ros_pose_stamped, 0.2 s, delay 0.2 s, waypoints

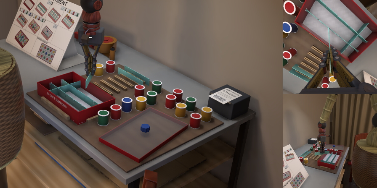R 509 -84 111, 0 0 -100, -53 85 0, 1. Base. Camera -626 -1236 913, 69 54 -49, 64 -76 7
pose: {position: {x: 0.5089, y: -0.0842, z: 0.1114}, orientation: {x: -0.276, y: 0.961, z: -0.002, w: 0.002}}
gripper: {position: 0.0010}
base: {forward: 0.0000, left: 0.0000, turn_left: 0.000}

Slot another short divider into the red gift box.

pose: {position: {x: 0.4467, y: -0.0728, z: 0.1098}, orientation: {x: -0.123, y: 0.992, z: 0.001, w: -0.003}}
gripper: {position: 0.0000}
base: {forward: 0.0005, left: -0.0001, turn_left: 0.000}
